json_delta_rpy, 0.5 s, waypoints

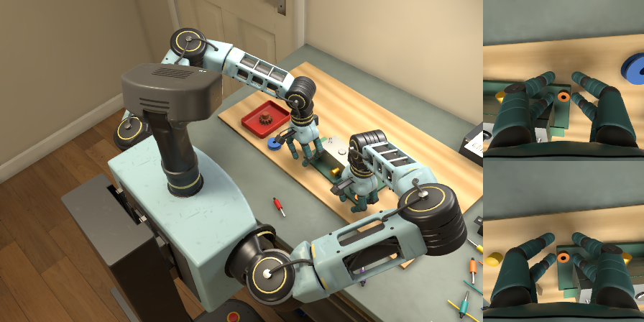R 453 -97 36, 1 9 -100, 8 99 9, 24, tips 19 -20 131, 19 20 131, -19 21 131, -19 -20 131. L 470 100 36, 0 -9 -100, 8 99 -9, 23, tips 19 19 131, 19 -20 131, -19 -22 131, -19 20 131. Base. Camera -168 -531 1033, 37 56 -75, 77 -63 -9

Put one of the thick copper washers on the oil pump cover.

{"right": {"position": {"x": -0.3, "y": -0.6, "z": -2.4}, "rotation": {"roll": -0.3, "pitch": 0.3, "yaw": 0.0}, "grip": 0.07, "thumb": {"thumb_x": 0.0, "thumb_y": 7.7, "thumb_z": 0.0}, "index": {"index_x": 0.0, "index_y": -9.3, "index_z": 0.0}, "middle": {"middle_x": 0.0, "middle_y": -1.8, "middle_z": 0.2}, "ring": {"ring_x": 0.0, "ring_y": 3.8, "ring_z": 0.2}}, "left": {"position": {"x": 0.1, "y": 0.7, "z": -2.4}, "rotation": {"roll": 0.3, "pitch": 0.3, "yaw": 0.0}, "grip": 0.05, "thumb": {"thumb_x": 0.0, "thumb_y": -9.6, "thumb_z": 0.0}, "index": {"index_x": 0.0, "index_y": 9.3, "index_z": 0.0}, "middle": {"middle_x": 0.0, "middle_y": 1.8, "middle_z": 0.2}, "ring": {"ring_x": 0.0, "ring_y": -5.3, "ring_z": 0.0}}, "base": {"forward": 0.0, "left": -0.1, "turn_left": 0.0}}
